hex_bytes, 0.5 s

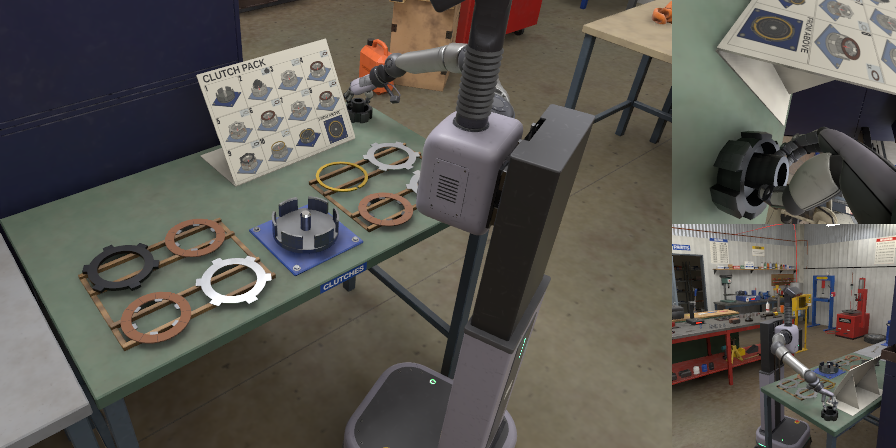R 91 877 1723, -3 86 50, -100 0 -6, 31, tips 13 18 104, 20 62 105, 5 61 105, -8 34 49. Base. Camera 928, 1 62 78, 100 -2 0

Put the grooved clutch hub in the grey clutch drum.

7C07FA794800800800CD080B8457D98007D97EA7FD7DA7E780080A7F4800800800
